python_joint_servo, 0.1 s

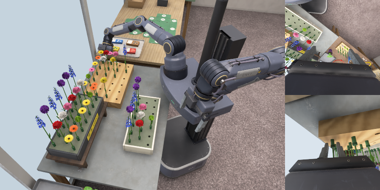R joints 75 73 43 39 -6 75 -112, 455 -595 824, 48 57 -67, -76 65 0, 26. L joints -26 -22 -25 100 -29 88 -2, 300 369 1235, 19 0 -98, 0 100 0, 110. Torso joints 576. Base. Camera 657 746 1914, -25 -61 -75, -93 37 1
right.servo_j([1.302, 1.271, 0.749, 0.680, -0.106, 1.308, -1.961])
right.gripper.move(0.026)
left.servo_j([-0.460, -0.376, -0.432, 1.750, -0.506, 1.544, -0.027])
left.gripper.move(0.110)
torso.move(0.576)
base.move(0.000, 0.000, 0.000)

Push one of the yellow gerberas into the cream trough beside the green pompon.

right.servo_j([1.298, 1.277, 0.747, 0.689, -0.107, 1.290, -1.959])
right.gripper.move(0.016)
